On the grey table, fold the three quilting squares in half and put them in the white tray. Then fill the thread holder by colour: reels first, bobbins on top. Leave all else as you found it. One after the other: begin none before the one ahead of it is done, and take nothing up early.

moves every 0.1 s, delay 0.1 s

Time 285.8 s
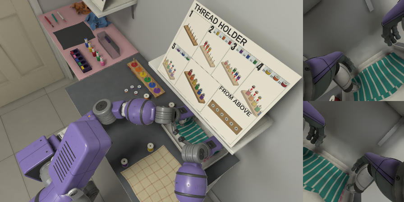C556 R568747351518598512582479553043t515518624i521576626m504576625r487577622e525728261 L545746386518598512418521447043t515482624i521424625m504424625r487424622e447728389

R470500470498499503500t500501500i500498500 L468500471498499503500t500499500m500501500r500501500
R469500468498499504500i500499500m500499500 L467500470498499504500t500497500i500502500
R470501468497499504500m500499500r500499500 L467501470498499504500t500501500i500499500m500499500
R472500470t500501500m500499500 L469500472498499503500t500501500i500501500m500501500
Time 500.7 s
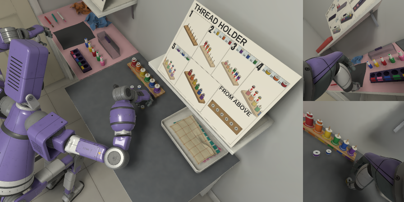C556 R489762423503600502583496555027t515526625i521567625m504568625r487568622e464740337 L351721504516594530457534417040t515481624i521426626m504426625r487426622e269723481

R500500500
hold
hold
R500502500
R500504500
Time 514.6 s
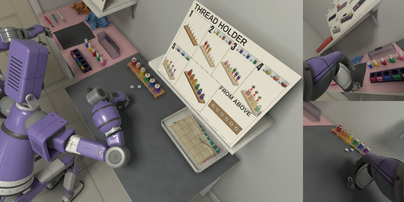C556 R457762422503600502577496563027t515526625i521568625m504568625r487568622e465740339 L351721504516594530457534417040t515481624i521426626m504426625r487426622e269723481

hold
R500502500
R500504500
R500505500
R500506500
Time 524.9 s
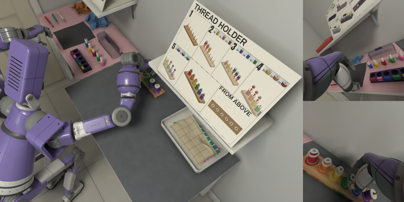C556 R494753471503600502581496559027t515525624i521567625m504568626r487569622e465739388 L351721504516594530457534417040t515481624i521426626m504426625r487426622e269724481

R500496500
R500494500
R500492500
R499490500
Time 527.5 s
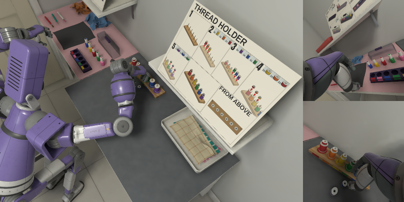C556 R483754458503600502582496557027t515525624i521567625m504568626r487569622e468741376 L351721504516594530457534417040t515481624i521426626m504426625r487426622e269724481

R500516499
R500514500
R500511500
R500508500
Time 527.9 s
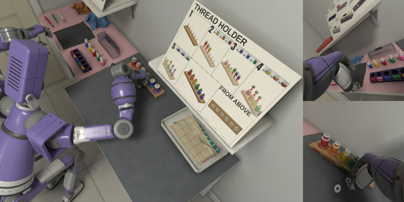C556 R483760458503600502582496557027t515525624i521567625m504568626r487569622e468744374 L351721504516594530457534417040t515481624i521426626m504426625r487426622e269724481

hold
hold
hold
R500501500
R500503500
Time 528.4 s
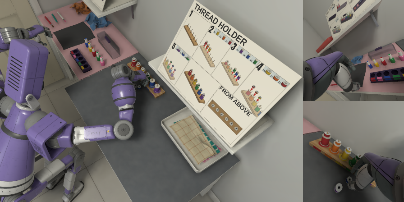C556 R483762458503600502582496558027t515525624i521567625m504568626r487569622e468745373 L351721504516594530457534417040t515481624i521426626m504426625r487426622e269724481

R499506500
R499507500
R500507500
R500507500
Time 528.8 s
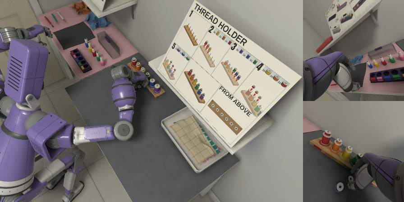C556 R482764458503600502582496557027t515525624i521567625m504568626r487569622e468746373 L351721504516594530457534417040t515481624i521426626m504426625r487426622e269724481

R500506500
R499506500
hold
R500504501m500501500
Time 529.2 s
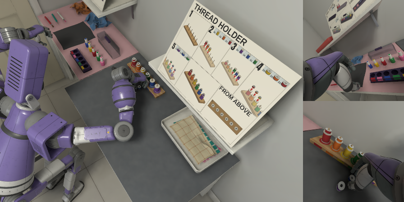C556 R482767458503600502582496557027t515525624i521567625m504567625r487569622e468746372 L351721504516594530457534417040t515481624i521426626m504426625r487426622e269723481

hold
Rt500505500i500495500m500496500r500495500
hold
Ri500495500r500495500
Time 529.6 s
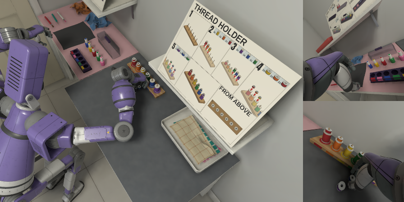C556 R483767458504600503582495557022t515528624i521565626m504565625r487566622e468747372 L351721504516594530457534417040t515481624i521426626m504426625r487426622e269724481

Rt500504500i500495500m500495500r500495500
Ri500495500m500495500r500495500
Rt500501500i500499500m500495500r500495500
Rt501503499i500498499m500501500r500495500
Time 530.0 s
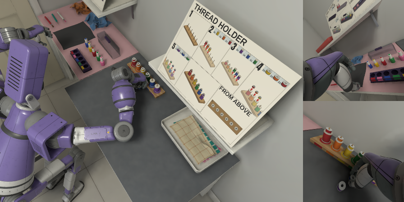C556 R482767458504600502582496558015t515530625i521560626m504560625r487560622e468747372 L351721504516594530457534417040t515481624i521426626m504426625r487426622e269724481

R500502500t501507498i500496498m500500499
Rt501512497i500494498m500499499
Ri500494498
Rm500498499r500499500
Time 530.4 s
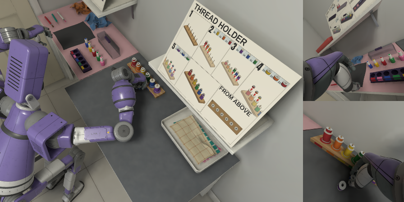C556 R482768458503600502582496557012t515532624i521559625m504560625r487556622e468747372 L351721504516594530457534417040t515481624i521426626m504426625r487426622e269724481

Ri500493498
hold
Ri499494498
hold
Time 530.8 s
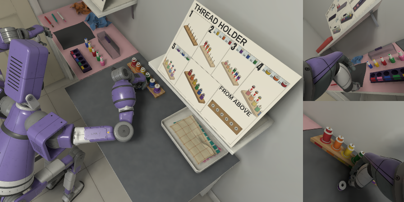C556 R482768458503600502582496558012t515532624i522558625m504560625r487555622e468747372 L351721504516594530457534417040t515481624i521426626m504426625r487426622e269723481

hold
R501500500
R501498500
R500495500
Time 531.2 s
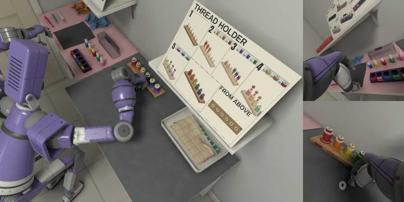C556 R482767458503600502582496558012t515532624i521559625m504560625r487555622e468747372 L351721504516594530457534417040t515481624i521426626m504426625r487426622e269724481

R500493500t500509498i500495499
R500489500t500507498i500496499
R500486500
R501482499500501500500
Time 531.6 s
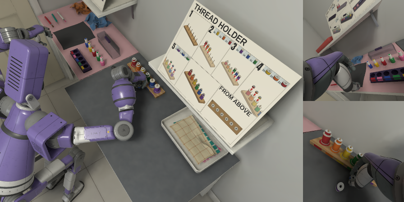C556 R482764458503600502582496558013t514532624i521559626m504561625r487555622e468746373 L351721504516594530457534417040t515481624i521426626m504426625r487426622e269724481

R501480499
R501478499500501500500
R502479498500501500500
R504478498500502500500
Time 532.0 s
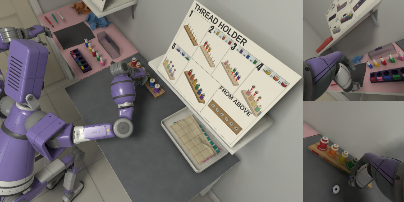C556 R483755458503600502583496556013t514532624i521559625m504561625r487555622e468742375 L351721504516594530457534417040t515481624i521426626m504426625r487426622e269723481

R507479499500502500500
R510482500500502500500
R513486501500502500500
R515491502500503500500
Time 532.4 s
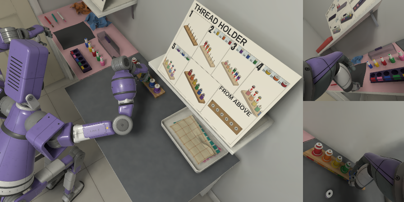C556 R486747457503600502584496554013t514532624i521559625m504561625r487555622e468738377 L351721504516594530457534417040t515481624i521426626m504426625r487426622e269723481

R516496503500503500500
R518499505500503500500
R519499505500503499500
R518500505
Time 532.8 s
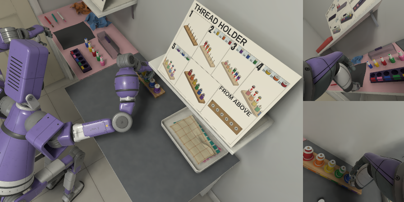C556 R493745459503600502586497550013t514532624i521559625m504561625r487555622e467736380 L351721504516594530457534417040t515481624i521426626m504426625r487426622e269723481

R515500504500501500500
R513501504500501500500
R510502503
R508503503
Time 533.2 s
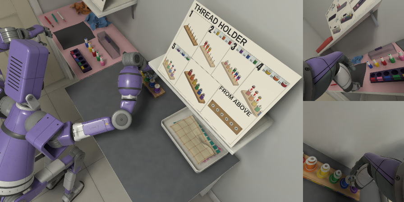C556 R500745461503600501587497549013t514532624i521559625m504561625r487555622e467735383 L351721504516594530457534417040t515481624i521426626m504426625r487426622e269723481

R506503502
hold
hold
hold
R500501500
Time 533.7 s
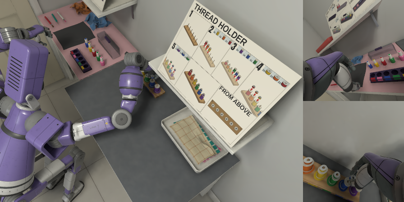C556 R502746461503600501587496549013t514532624i521559625m504561625r487555622e466735384 L351721504516594530457534417040t515481624i521426626m504426625r487426622e269724481

hold
R499502500
R499502500
R500502500
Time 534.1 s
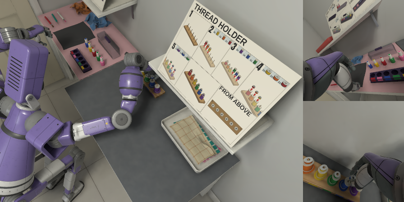C556 R501747461503600502587496549013t514532624i521559625m504561625r487555622e467736383 L351721504516594530457534417040t515481624i521426626m504426625r487426622e269724481

R500502500
R500503500
R500504500
R500504500
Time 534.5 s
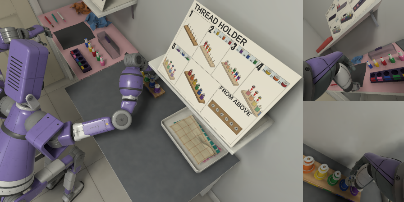C556 R501748461503600502587496549013t514532624i521559625m504561625r487555622e467736383 L351721504516594530457534417040t515481624i521426626m504426625r487426622e269724481

R500504500
R500504500t502507498
R500504500
R500503500
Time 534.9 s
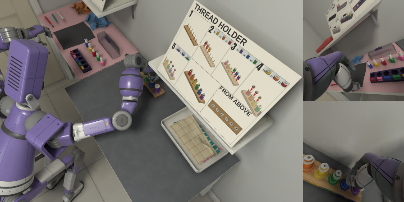C556 R501750461503600502587496549013t515532624i521559625m504561625r487555622e467737383 L351721504516594530457534417040t515481624i521426626m504426625r487426622e269724481

R500502500
hold
hold
hold
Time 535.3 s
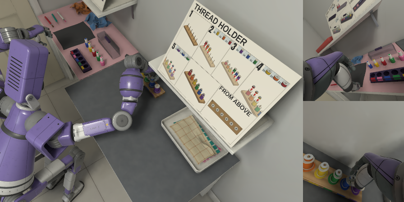C556 R501750461503600502587496548013t515532624i521559625m504561625r487555622e467737382 L351721504516594530457534417040t515481624i521426626m504426625r487426622e269724481

R500502501
R500504501
R500505500
R500505500
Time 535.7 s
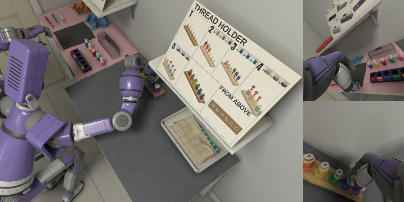C556 R501751461503600502587496549012t516533624i521558625m504561625r487555622e467738382 L351721504516594530457534417040t515481624i521426626m504426625r487426622e269724481

R500503500
R500502500t499506498m501496499
hold
hold
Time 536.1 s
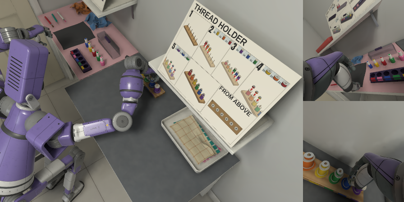C556 R501753461503600501587496549011t516533624i521557625m504561625r487555622e467739382 L351721504516594530457534417040t515481624i521426626m504426625r487426622e269724481

R500500500
hold
hold
Rt499503499i500499499m500498499
Rt501500500i500499500m500499500
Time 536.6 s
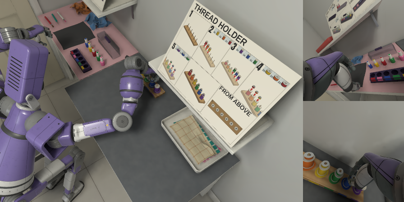C556 R501753461503600502587496549011t516533624i521557625m504561625r487555622e467739382 L351721504516594530457534417040t515481624i521426626m504426625r487426622e269724481

Rt500499500i500501500m500501500r500501500
Rt500499500i500502500m500502500r500502500
Rt500498500i500503500m500503500r500503500
Rt500497500i500504500m500503500r500504500
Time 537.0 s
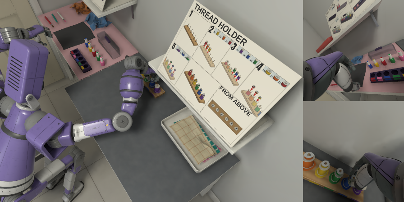C556 R501753461503600502587496549014t516531624i521558625m504563625r487556622e467739382 L351721504516594530457534417040t515481624i521426626m504426625r487426622e269724481

Rt500495500i500508500m500504500r500509500
Rr500509500
Rt499498501i500505501r500508500
Rt499499501
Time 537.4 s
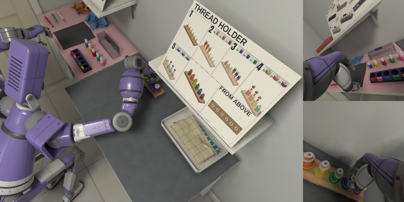C556 R501753461503600502587496549025t516527624i521566625m504567625r487566622e467739382 L351721504516594530457534417040t515481624i521426626m504426625r487426622e269724481

hold
R500498500
R500496500
R500494500
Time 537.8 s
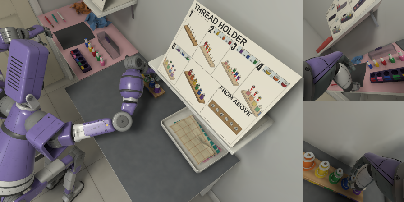C556 R501752461503600502587496548027t515526625i521568626m504567626r487568622e467738382 L351721504516594530457534417040t515481624i521426626m504426625r487426622e269724481

R500492500
R499490499
R499490499
R500490499
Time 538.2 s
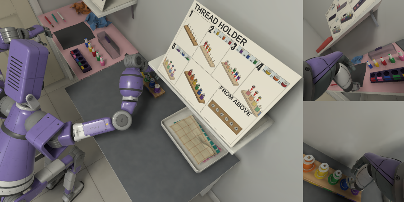C556 R501749461503600502587496549027t515526625i521568626m504567626r487568622e467737382 L351721504516594530457534417040t515481624i521426626m504426625r487426622e269724481

R500492499
hold
hold
hold
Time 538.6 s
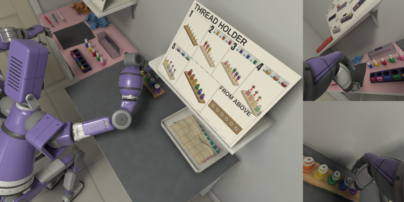C556 R501746461503600502587497549027t515526625i521568626m504567626r487568622e467735383 L351721504516594530457534417040t515481624i521426626m504426625r487426622e269723481

R493500497
R485500495500499500500
R479500492
R475500492500498500500
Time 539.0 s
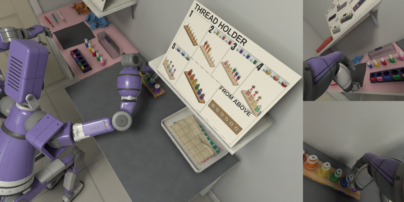C556 R497746459503600502587496549027t515526625i521568626m504567626r487568622e467736381 L351721504516594530457534417040t515481624i521426626m504426625r487426622e269724481

R474500493
R474500495500498501500
R477502498500497501500
R478506500500497500500
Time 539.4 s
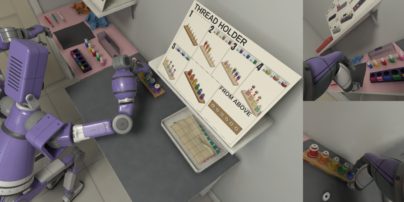C556 R486746457503600502586496552027t515526625i521568626m504567626r487568622e468737378 L351721504516594530457534417040t515481624i521426626m504426625r487426622e269724481

R480511502500496500500
R481515503499496501500
R483516503499497501500
R486516502500498500500
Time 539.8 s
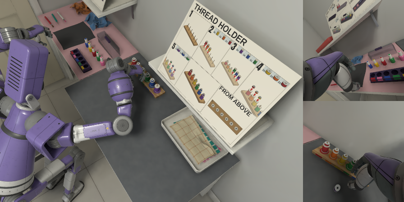C556 R478751457503600502583497556027t515526625i521568626m504567626r487568622e468739377 L351721504516594530457534417040t515481624i521426626m504426625r487426622e269724481

R489516501
R492515500
R494514500
R495514500
